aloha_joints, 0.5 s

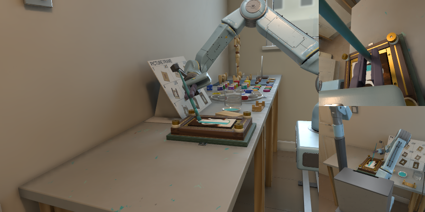R joints 18 42 33 105 39 68 53, 536 218 137, -15 91 -38, 93 0 -38, 9. Torso joints 398. Base. Camera 204 1108 304, 44 -87 -20, -90 -44 -7
[0.312, 0.741, 0.573, 1.825, 0.683, 1.192, 0.919, 0.13, 0.398, 0.000, 0.000, 0.000]

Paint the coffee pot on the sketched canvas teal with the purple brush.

[0.365, 0.619, 0.627, 2.113, 0.859, 1.098, 0.766, 0.00, 0.398, 0.000, 0.000, 0.000]
